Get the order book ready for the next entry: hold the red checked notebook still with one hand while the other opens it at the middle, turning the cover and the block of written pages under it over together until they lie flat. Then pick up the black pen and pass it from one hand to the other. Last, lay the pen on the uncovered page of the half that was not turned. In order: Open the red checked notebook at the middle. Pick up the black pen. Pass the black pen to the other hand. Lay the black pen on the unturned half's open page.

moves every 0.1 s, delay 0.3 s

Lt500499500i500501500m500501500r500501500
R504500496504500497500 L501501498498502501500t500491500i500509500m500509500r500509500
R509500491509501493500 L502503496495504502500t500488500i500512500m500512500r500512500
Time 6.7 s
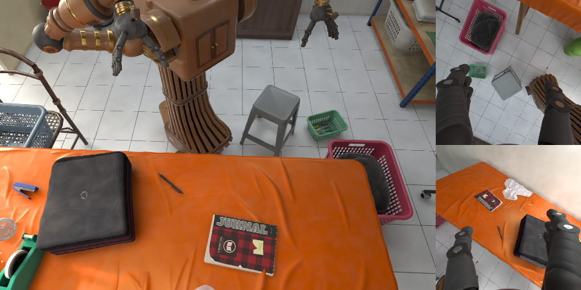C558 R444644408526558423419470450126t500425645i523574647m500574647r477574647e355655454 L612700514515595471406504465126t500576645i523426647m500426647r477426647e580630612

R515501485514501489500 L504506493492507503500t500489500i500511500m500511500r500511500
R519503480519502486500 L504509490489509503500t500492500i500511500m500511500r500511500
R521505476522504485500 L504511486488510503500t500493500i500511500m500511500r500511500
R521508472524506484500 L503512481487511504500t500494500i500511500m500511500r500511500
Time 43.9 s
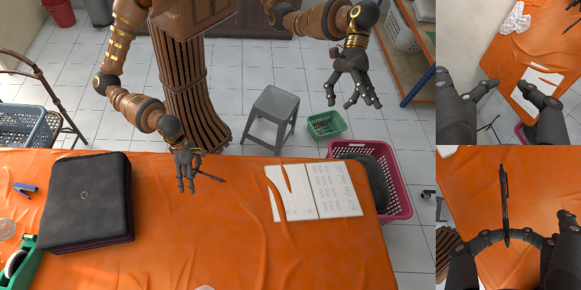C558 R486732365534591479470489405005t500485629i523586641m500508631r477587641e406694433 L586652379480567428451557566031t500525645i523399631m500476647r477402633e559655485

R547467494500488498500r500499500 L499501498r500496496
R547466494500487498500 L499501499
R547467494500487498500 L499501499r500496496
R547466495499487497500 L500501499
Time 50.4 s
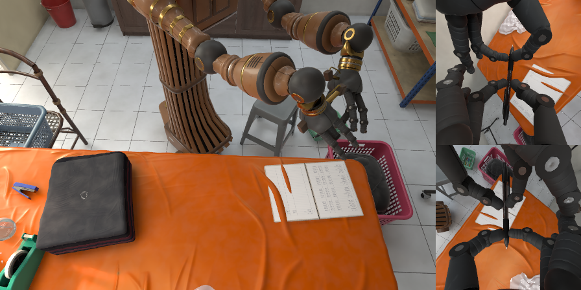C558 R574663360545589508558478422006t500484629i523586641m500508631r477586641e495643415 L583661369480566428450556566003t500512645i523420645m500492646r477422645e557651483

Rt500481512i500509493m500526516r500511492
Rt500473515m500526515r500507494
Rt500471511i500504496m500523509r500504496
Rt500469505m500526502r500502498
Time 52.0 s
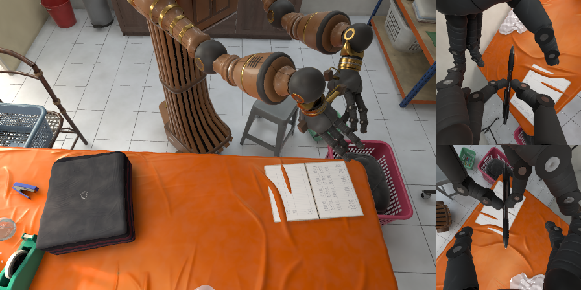C558 R574663360545589508558478422126t500424645i523602629m500574646r477598633e495643415 L583661369480566428450556566003t500512645i523420645m500492646r477422645e557651483

R479455488500509499500
R484449487500517498500
R491446489500523497500r500504496 L499499500502498501500
R495445491499525496500 L499499500505495505500
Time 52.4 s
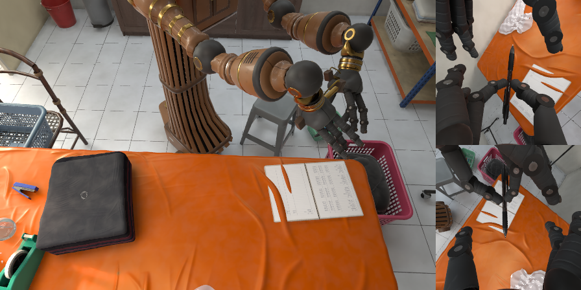C558 R570656358545589506556477420126t500424645i523603629m500574646r477598633e493640413 L583661369480566428450556566003t500512645i523420645m500492646r477422645e557651483

R496446493498524495500 L498498500509490511500
R496446495497523493500 L497498501513484515500
R494445497496523492500r500504496 L496498502515482516500
R492445498497522491500 L495497503515482514500
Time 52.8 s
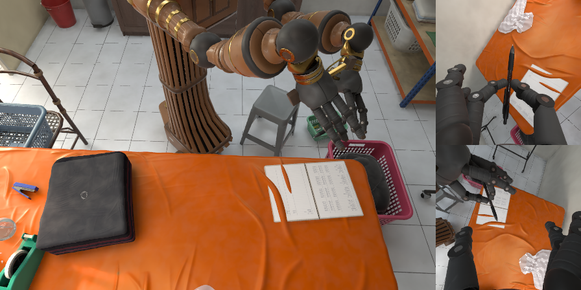C558 R565629352549586488523474406126t500424645i523603629m500574646r477598634e493630412 L583661369480569431443550566003t500512645i523420645m500492646r477422645e558646482

R490445500498522489500 L496496505513484511500
R488446501498522488500 L498497505509487508500
R487446502498521487500r500504497 L499498503506492505500
R485447503499521485500 L499499502503497502500
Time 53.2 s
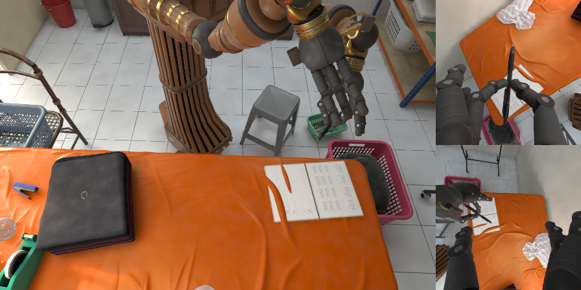C558 R563608350552580469490470405126t500424645i523603629m500574646r477597634e495624413 L582661370481578441421523557003t500512645i523420645m500492646r477422645e558637480

R482448504499522484500
R481449504500522483500r500504496 L500500500
R480452505501521483500
R480457506501520484500r500504497
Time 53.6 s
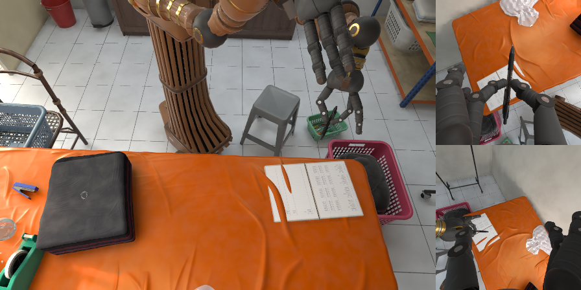C558 R556580351553566447449475418126t500424645i523603629m500574646r477599632e496615414 L581660371482583447413511547003t500512645i523420645m500492646r477422645e558631479

R483464505501517486500r500502498
R488474504501513490500r500503497
R492484503501508494500
R496493501500503497500
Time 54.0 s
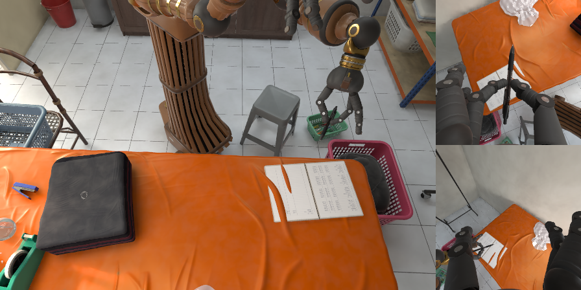C558 R548562352550555433424490436126t500424645i523603629m500574646r477600632e496609416 L581660371482583447413511547003t500512645i523420645m500492646r477422645e558630479

hold
hold
hold
R500500501 L500500501
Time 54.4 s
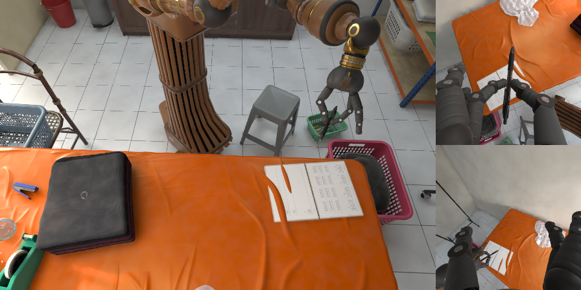C558 R544554353547550427416500446126t500424645i523603629m500574646r477602629e497605417 L581660371482583447413511547003t500512645i523420645m500492646r477422645e558630479

R500502502 L500502501
R500506501e500506501 L500506501e500508500
R500509500 L499510500e499512499
R500512500e500512500 L499513500e500514500
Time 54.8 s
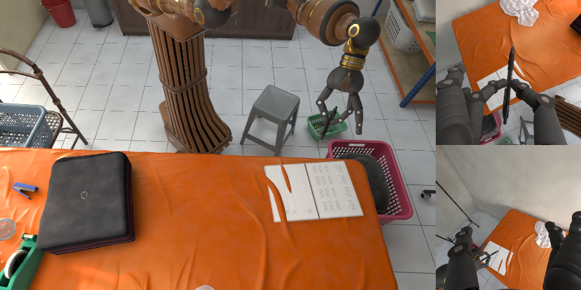C558 R544554353547550427416500446126t500424645i523603629m500574646r477603629e497605417 L581660371482583447413511547003t500512645i523420645m500492646r477422645e558630479

R499515500e500515500 L500514500e500516500
R499520500e500520500 L500519500e500520500
R500521501e500521500 L500521500e500522500
R500524501e501524500 L500524500e500525500
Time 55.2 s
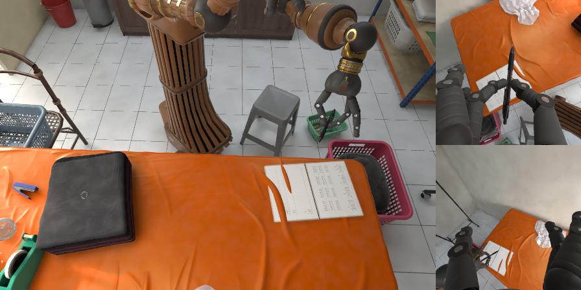C558 R544558353547550427416500446126t500424645i523603629m500574646r477603629e497610417 L581665371482583447413511547003t500512645i523420645m500492646r477422645e558635479

R500527500e501527499 L500527500e499527500
R500527500e501527499 L500526500e499526500
R499524500e501524500 L499524500e500524500
R499521501e500521500 L499521501e500523500
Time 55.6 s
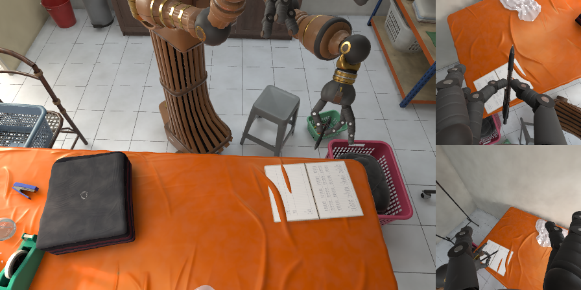C558 R544568353547550427416500446126t500424645i523603629m500574646r477603629e497620417 L581675371482582446413511547003t500512645i523420645m500492646r477422645e558645479

R499521501e500521500 L500521501e500523500
R500521501e500521500 L500521501e500522500
R500521501e500521500 L500521500e500522500
R500521500e500521500 L500521500e500522500
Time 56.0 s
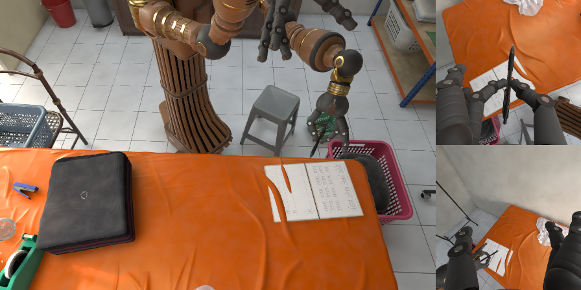C558 R544580353547550427416500446126t500424645i523603629m500574646r477603629e497631417 L581686371482583447413511548003t500512645i523420645m500492646r477422645e558656479

R500522500e500522500 L500522500e500523500
R499522500e500522500 L500522500e500523500
R499520501e500520500 L500520500e500522500
R500520501e500520501 L500520501e500522500
